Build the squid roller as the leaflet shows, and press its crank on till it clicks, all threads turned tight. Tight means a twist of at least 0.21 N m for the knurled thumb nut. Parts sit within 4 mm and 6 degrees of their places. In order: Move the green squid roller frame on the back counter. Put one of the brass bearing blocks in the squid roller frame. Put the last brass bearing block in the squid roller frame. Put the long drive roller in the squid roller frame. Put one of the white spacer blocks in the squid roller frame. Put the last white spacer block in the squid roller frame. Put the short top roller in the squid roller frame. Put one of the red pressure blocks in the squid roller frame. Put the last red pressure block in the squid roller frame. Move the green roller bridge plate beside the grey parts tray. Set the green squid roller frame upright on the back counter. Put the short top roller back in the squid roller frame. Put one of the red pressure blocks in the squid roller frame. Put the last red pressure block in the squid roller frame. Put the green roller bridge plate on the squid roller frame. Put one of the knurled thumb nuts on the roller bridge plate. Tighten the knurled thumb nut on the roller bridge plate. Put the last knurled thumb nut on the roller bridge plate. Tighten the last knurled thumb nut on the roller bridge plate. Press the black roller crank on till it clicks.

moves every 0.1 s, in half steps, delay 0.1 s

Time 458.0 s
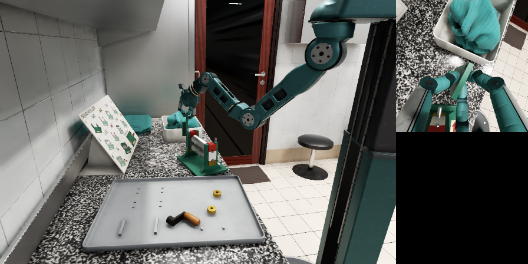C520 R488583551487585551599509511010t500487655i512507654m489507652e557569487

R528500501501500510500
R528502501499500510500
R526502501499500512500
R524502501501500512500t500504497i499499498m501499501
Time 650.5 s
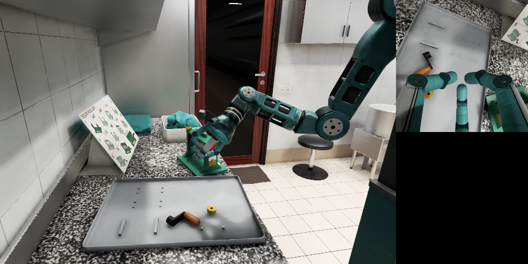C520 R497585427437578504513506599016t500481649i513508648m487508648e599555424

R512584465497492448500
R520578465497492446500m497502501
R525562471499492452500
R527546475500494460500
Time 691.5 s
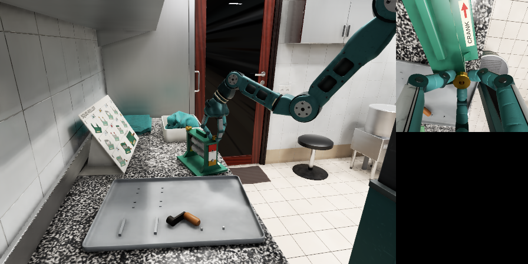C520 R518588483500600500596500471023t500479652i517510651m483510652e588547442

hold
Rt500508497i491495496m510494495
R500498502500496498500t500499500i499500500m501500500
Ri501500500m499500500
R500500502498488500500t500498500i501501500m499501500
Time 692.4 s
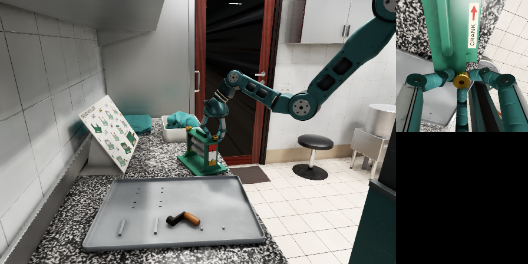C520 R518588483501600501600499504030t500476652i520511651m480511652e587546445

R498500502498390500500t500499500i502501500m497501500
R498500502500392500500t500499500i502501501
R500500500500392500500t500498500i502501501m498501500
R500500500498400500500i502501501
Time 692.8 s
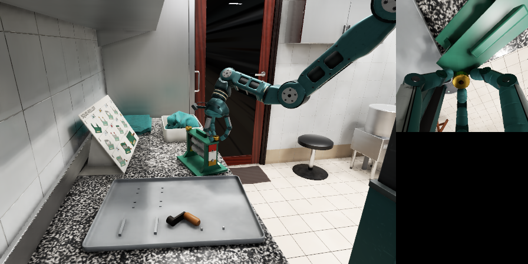C520 R518588484500600501566499575034t500474652i522512652m478513652e580537454

R500498500498438500500
R498498498500478500500
R500500498500496500500
hold
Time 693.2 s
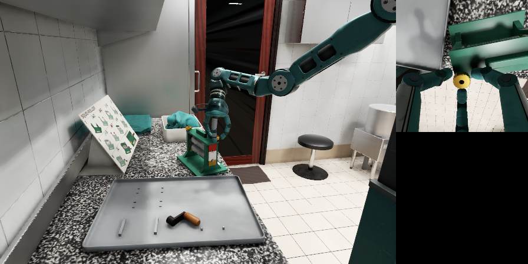C520 R518588483500600500523500597037t500473652i523513652m477513652e573529459

hold
R500500502500502500500t500502500i498499500m502499500
R500500502500504500500t500504500i496498500m504498500
R500500502500504500500
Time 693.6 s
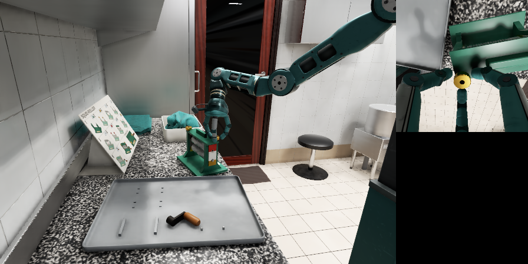C520 R518588483500600500523500597037t500473652i523513652m477513652e573529459

R500500500500510500500t500504500i496498500m504498500
R502500500502546500500t500502500i499500500m501500500
R502502500502586500500t500507498i490494496m509495496
R502500500500606500500t500516493i480488489m520488489
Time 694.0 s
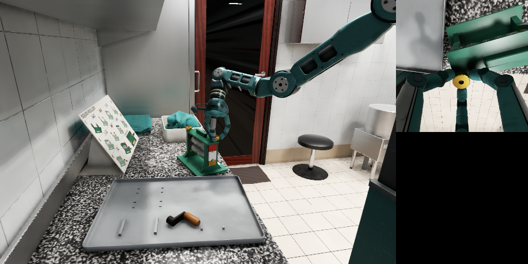C520 R518588484500600500538500592028t500477652i519511652m481511652e575532457

R502500500500608500500t500523488i472484481m528484481
R500500500500608500500t500521489i476486484m525486484
R500498500500608502500t500519490i478487486m522487486
R500498500500608502500t500517491i479488487m521487487
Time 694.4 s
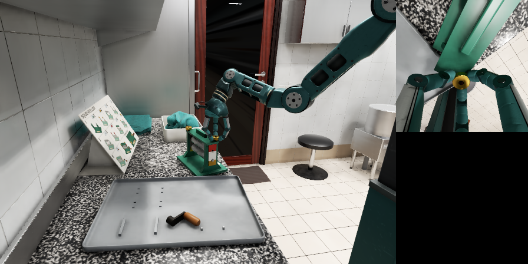C520 R518589484501600500593499537023t500479651i516509651m483510651e584543449

R500498500502600500500
R498498500502562500500i480488487
R498498502500524502500
R498498502500504502500t500518491i479487486m522487486
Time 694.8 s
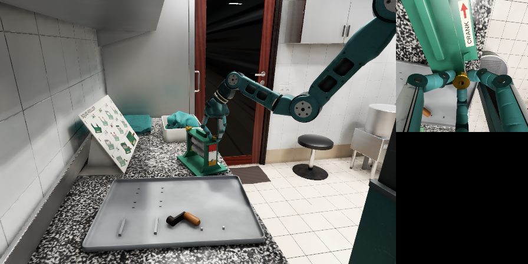C520 R518589483500600500596500472023t500479651i516509651m483510651e587547442

hold
Rt500514494i483490490m517489490
Rt500505498i494496497m506496497
R500498502500496500500t500499500i501500500m499500500
Rt500499500
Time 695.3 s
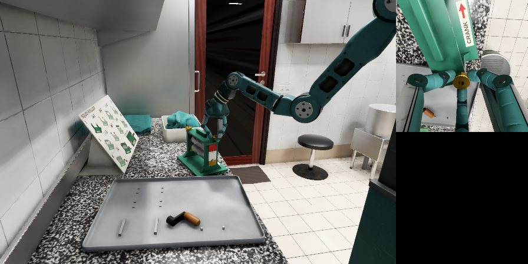C520 R518588483500600500595501469024t500479651i517510651m483510651e588547442

R500498502500488498500t500498500i501501500m499501500
R500500500500452498500t500498500i502501500m499501500
R500502500500414498500t500498500
R502500500498394500500m499500499
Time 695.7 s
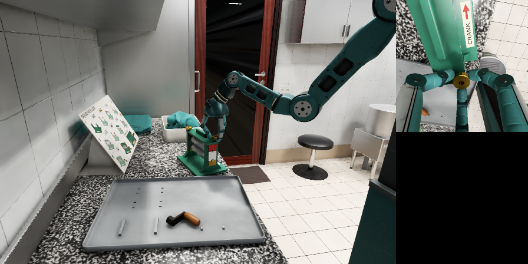C520 R518588484500600501599500485029t500476652i519511652m480512652e587547443

R500500500498390500500i503501500m498501500
R498500502498392500500t500499500i503502500
R498500502498392500500
R500498500500392500500t500498501m498501501
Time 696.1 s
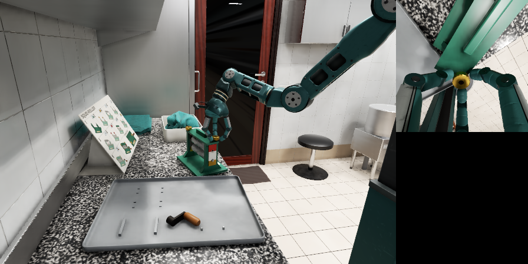C520 R518588484501600500579499561033t500475652i521512652m479512652e582540452

R500498500500400500500i501501501
R500498498498438500500
hold
R500500500500496500500
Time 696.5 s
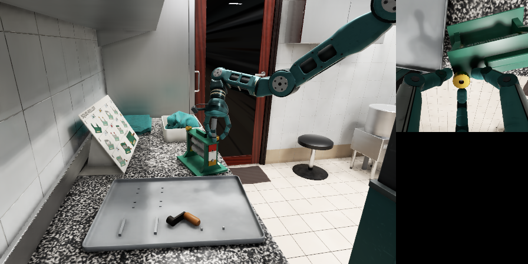C520 R518588484500600500525500597037t500473653i523513652m477513652e573529459

hold
R500500500
hold
Rt500503500i497498500m502499500
R500500500500502500500t500505500i495497500m504498500
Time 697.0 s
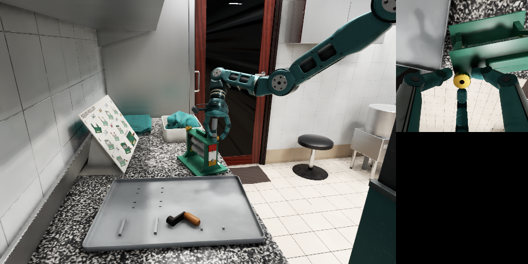C520 R518588483500600500523500597037t500473653i523513653m477513652e573529459

R500500500500504500500t500506500
R500500500500504500500t500501500i499499500m501499500
R500500500500510500500t500507497i490495496m509495496
R500502502500546500500t500513494i483490491m516491492
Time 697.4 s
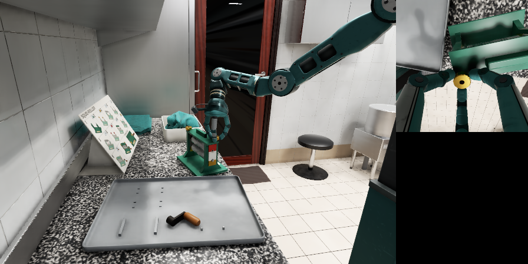C520 R518588483500600500525500597029t500478653i520511653m480511652e573529458

R500502502500586500500t500509497i489494495m510494496
R502500500502604500500t500509497i490494495m510494496
R502500500502608500500t500510496i488493494m512493494
R500500500500608502500t500511495i487492493m513492493
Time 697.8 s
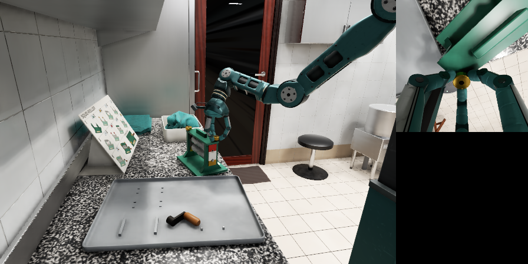C520 R518588483501600500577499563024t500479652i517510652m482510652e580538454

R500500500500608502500t500512495
R500500500500608500500t500512495i486492493m514491493
R500500500500602500500i485491492m515491492
R500500500502564502500i486492493m514491493
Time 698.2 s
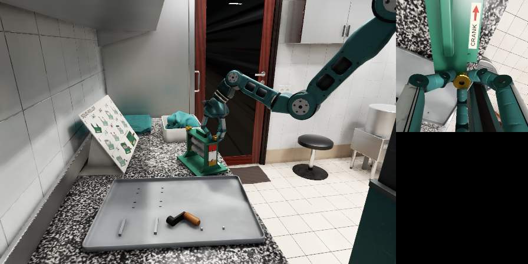C520 R518588483500600499599500488024t500480652i517510652m482510652e587546445

Rm514492493
hold
R500500502500500498500
Rt500510496i487492494m513492494
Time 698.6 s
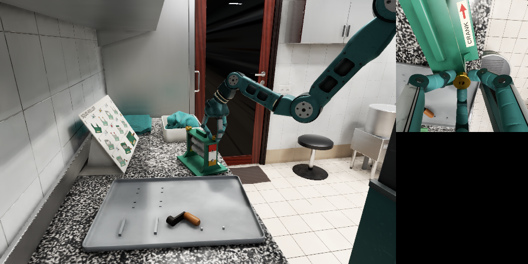C520 R518588483499600500595501470024t500480652i517510652m482510652e588547442

R500500500500500500500m512492494
Ri487493494
R500500502t500507497i490494496m509494496
Rt500503499i497498499m503498499
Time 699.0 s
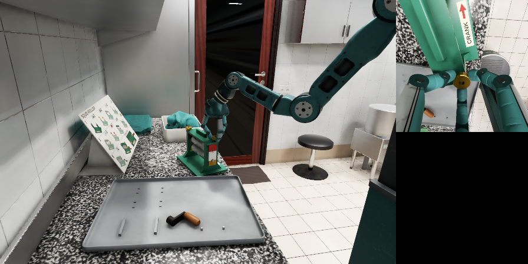C520 R518588483500600500595500470024t500480652i517510652m482510652e588547442

R500500500500498500500t500499500i501500500m499500500
R500500500500496500500t500499500i501501500
R500500500500490500500t500498500i501501500m499501500
R500502502500454498500t500498500i502501500m498501500
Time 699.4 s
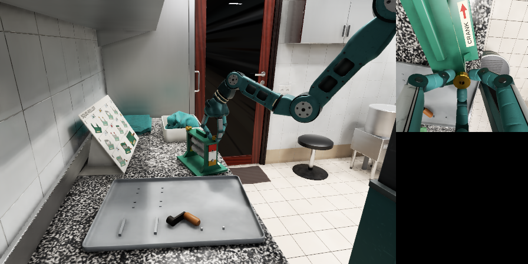C520 R518588483500600500596500472028t500478652i519511653m481511652e587547442

R500502500500414498500t500496500i503502500m496502500
R500500500498396500500i503502499
R500498502498392500500m498501500
R500498502500390500500i502501500
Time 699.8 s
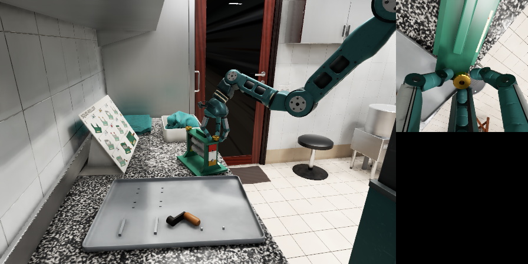C520 R518588483501600500594499534035t500474652i522513652m477513652e585544447

R500500502500392502500t500499500
R498500500498392500500m499500500
R498498500498400500500
R498498500498438500500
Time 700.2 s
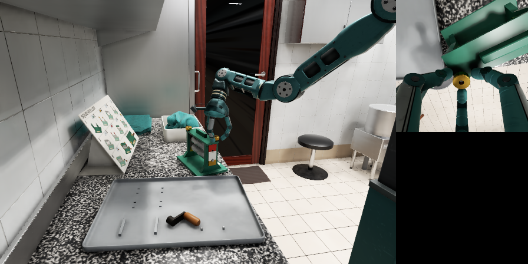C520 R518588484500600500541500591037t500473652i523513652m477513652e577534456

R500500498500478500500
Ri501501500
hold
Rt500503500i498499500m502499500
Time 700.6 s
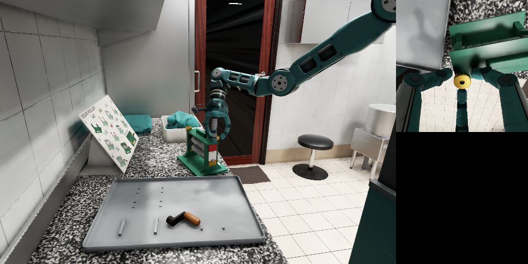C520 R518588483500600500523500597037t500473652i523513652m476514652e573529458

R500500502500502500500t500505500i496498500m504498500
Rt500505500
R502500500500504500500t500504500i496498500m504498500
R502500500500512500500t500503499i496498499m504498499
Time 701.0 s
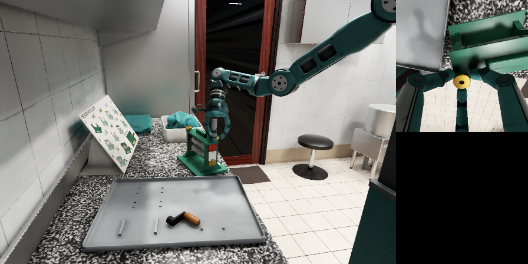C520 R518588483500600500524500597030t500477653i520512652m480512652e573529458

R500500500500548500500t500510496i487493494m512493494
R500502500500586500500t500513494i484491491m515491492
R502500500500604500500t500510495i489493494m511494494
R502500500500608500500t500510495i488493494m512493494
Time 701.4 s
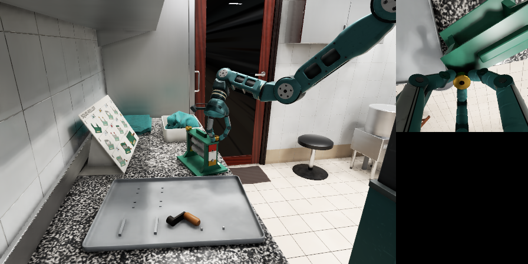C520 R518589483500600500563500577024t500479652i517510651m483510651e578535455

R502500500500608500500t500512495i486492493m513492493
R502498500502608500500t500514494i483490491m516490491
R502500500502608500500t500517492i480488488m520488488
R502500500502600502500m519488488
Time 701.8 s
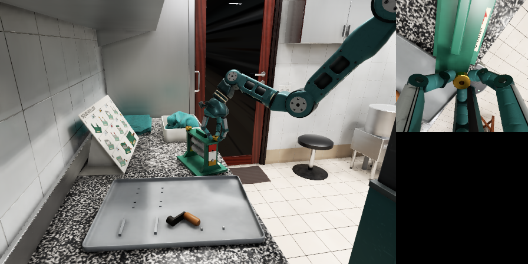C520 R518589483501600500600499508023t500479652i517510651m483510651e586544447

R500498500500562502500i481489489m519489489
R500498500500522500500t500516492i482489489m518489489
R500498500500504500500t500513494i485491492m515491492
Rt500510495i488493494m511493494
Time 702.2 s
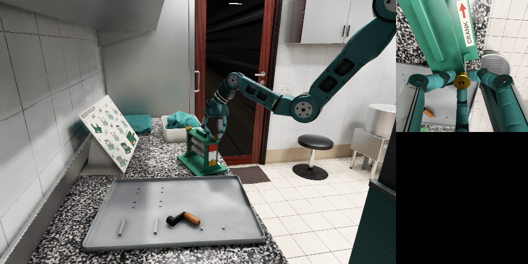C520 R518589483500600500595500470023t500480652i517510651m483510651e588547442

Rm511493494
Rt500508497i491495496m509494496
R500498500500498500500t500503499i497498499m503498499
Rt500499500i501500500m499500500
R502500500500496500500
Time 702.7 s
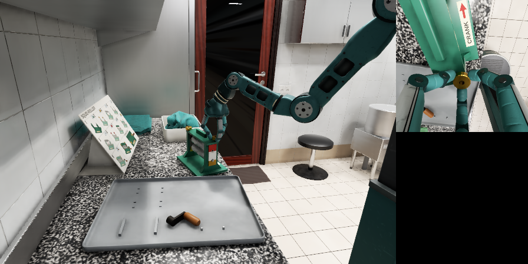C520 R518588483500600500596500470025t500479652i518510652m482510651e588547442

R502500500500490500500t500498500i501501500m499501500
R502500500500454498500t500498500i502501500m498501500
R500500500500414498500t500497500i502501500m498501500
R500500502500396500500t500498499
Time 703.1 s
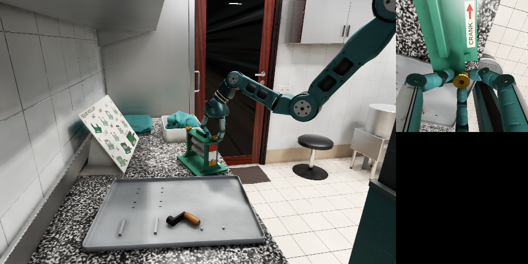C520 R518588483501600500600499495030t500476652i520511652m480511652e587547443

R500500502498392500500i502501500
R500500502498392500500t500499500i502501500m498501500
R498500502500392502500t500499501
R498500500500392502500t500499501i502501500m498501501
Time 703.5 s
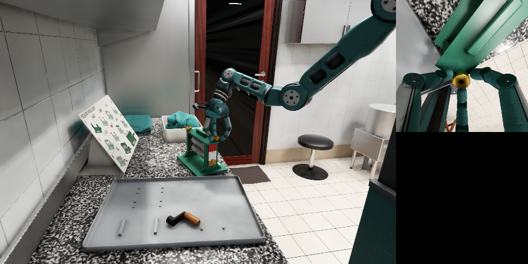C520 R518589483500600500573499568034t500474652i522513652m479512652e582540452

R500498500500400500500
R500498498498436500500
Rm499500500
R500500500i501501501
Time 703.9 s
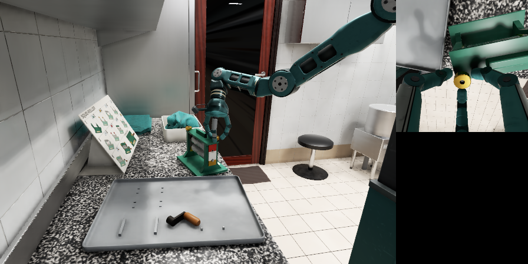C520 R518588483499600500523501597037t500473652i523513652m477513653e574530458

hold
Rt500503500i499499501m503499500
Rt500505500i496498500m504498500
R500500504500502498500i495497500m504498500
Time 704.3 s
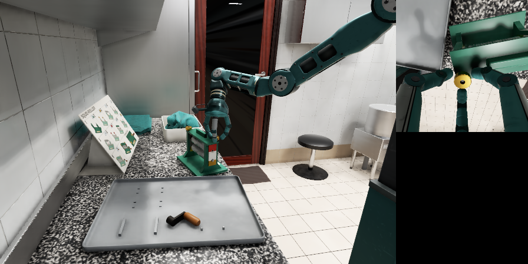C520 R518588483499600500523500597037t500474652i523513653m477513652e573529458

R500500504500504500500t500502500i498499500m502499500
R500500502502512500500t500507497i490494496m509495496
R500500500502548500500t500515493i481489489m519489490
R500500500500586500500t500519491i478487487m521488487
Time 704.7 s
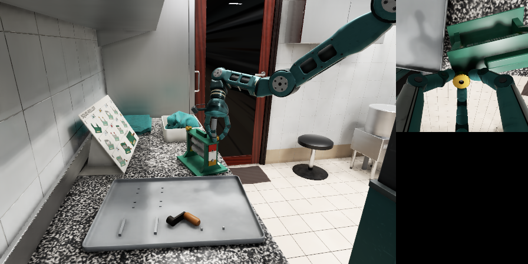C520 R518588484500600500527500596027t500477652i519511652m481511652e574530458

R500500500500604502500i480488488
R500500500500606500500i480488488m520488488
R500498500500608500500
R500498500500608500500
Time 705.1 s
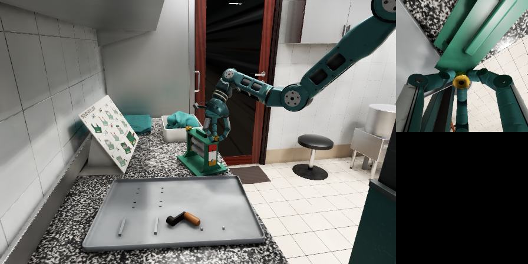C520 R518589483501600500589500546023t500479652i517510651m483510651e582540451

R500500500502608500500
R500498502502600502500
R500498502500562502500
R498498502500522500500
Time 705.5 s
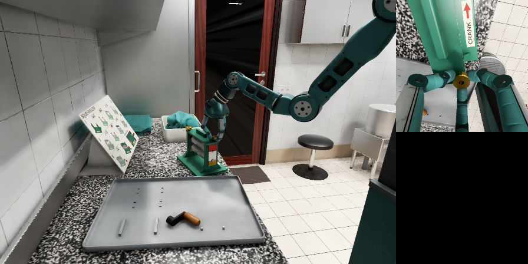C520 R518589483500600500597500474023t500479652i517510651m483510651e587547443

Rt500515493i483490490m517490490
Rt500516492i481489488m519489489
Rt500512494i485491492m514491492
Rt500504499i495497498m505497498
R500498502500498500500t500499500i501500500m499500500
R500498502500496500500t500499500
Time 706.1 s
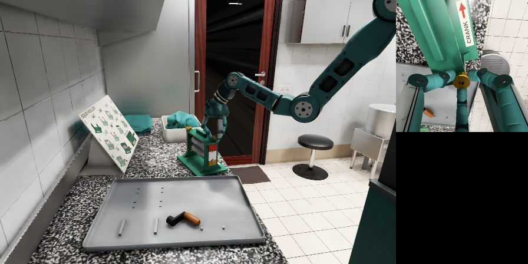C520 R518589483500600500595500470023t500479652i517510651m483510651e587547442

R500500502500488500500t500498500i501501500m499501500
R500502500500452498500t500498500i502501500m499501500
R502502500500414498500t500497500i503501500m499501499
R502500500498396500500t500498500
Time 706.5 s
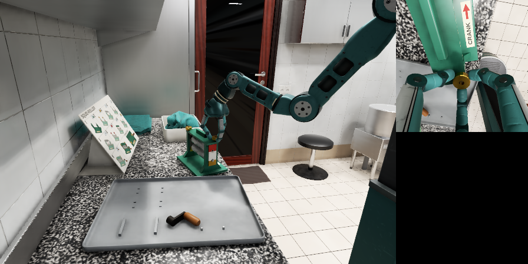C520 R518588484500600500598500478028t500477652i519511652m480511652e587547443

R500500500498392500500
R498500502500390500500t500499500i502501500m498501501
R498500502500392500500t500499500i502501500m498501501
R498500500498392500500t500499500m498501501
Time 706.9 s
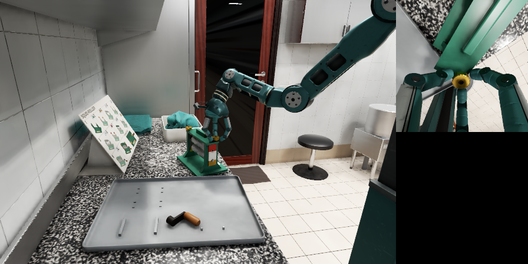C520 R518589484501600501580499560033t500475652i521512652m479512651e582540452

R500498500498400500500i502501501m498501501
R500498498498436500500
Rt500499500
hold
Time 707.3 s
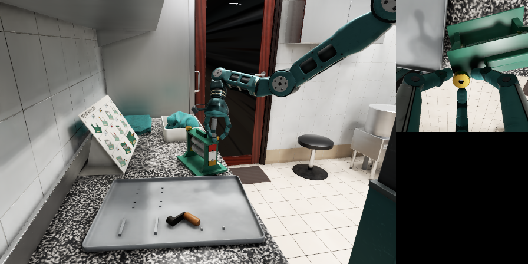C520 R518588484500600500525500597036t500474652i523513652m477513652e573529459

hold
R500502502500502500500t500502500i498499500m503499500
Rt500504500i496498500m504497500
R500502502500504500500i496498500
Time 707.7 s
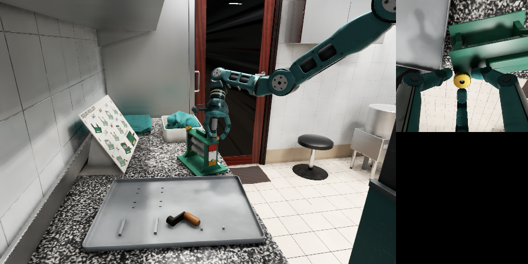C520 R518588483500600500523500597037t500473652i523513653m477513653e573529459

R500502500500512500500t500504500i496498500m504498500
R500500500500548500500t500502500i497498499m504498499
R500500500500586500500t500511496i486492493m514492493
R500500500500604500500t500518491i478487486m522487486
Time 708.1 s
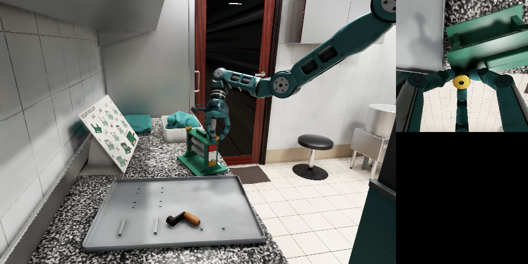C520 R518589484500600500539500592027t500477652i519511652m481511653e575532457

R500500500500608500500t500519491i477487486m523486486
R500498500500608500500i479488487
R500498500502608500500t500517492i480488488m521488487
R500498500502608500500
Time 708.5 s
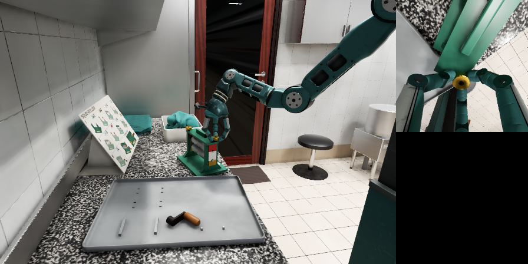C520 R518589484501600500593500537023t500479652i516510651m483510651e584543449

R500498500500600502500t500516492i481489489m521488488
R498498500500562502500m520488488
hold
R498498502502504500500
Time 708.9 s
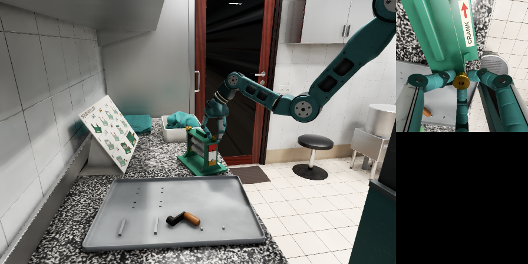C520 R518589483500600500596500472023t500479651i517510651m483510652e588547442

hold
hold
R498498502500496500500t500512495i485491492m516491492
Rt500504499i495497498m506497498
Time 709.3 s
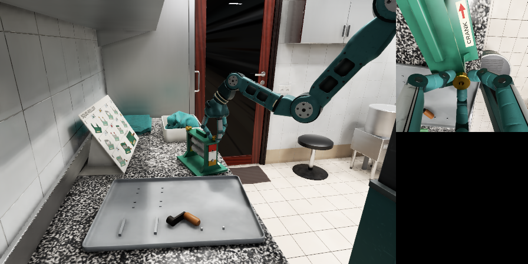C520 R518589483500600501595500469023t500479651i517510651m483510652e588547442

R500498502498496500500t500499500i501500500m499500500
R500498502498488500500t500499500
R500500500500452498500t500498499i501501499m499501499
R500502500500414498500t500498499i502501499m499501499
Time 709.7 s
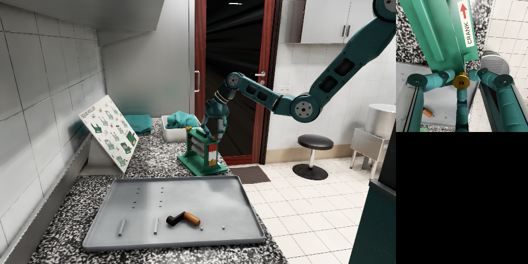C520 R518589484499600500596501474027t500478652i518510652m481511652e588547442

R500500500500394500500t500497500i502501500m498501500
R500500500498392500500i502501500m498501500
R500500500498392500500i503502500m498501500
R500500502498392500500i503502501m498501501
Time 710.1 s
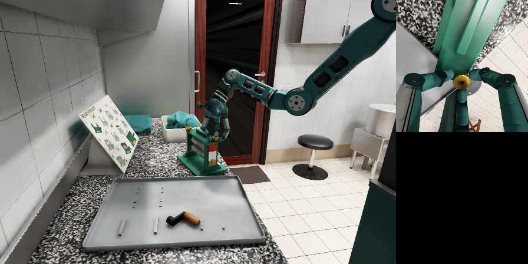C520 R518589483500600501590499543032t500475651i520512651m479512652e584542449

R498500500500392500500t500499501
R498498500500398500500m498501501
R500498498498436500500t500499501
Rt500499500
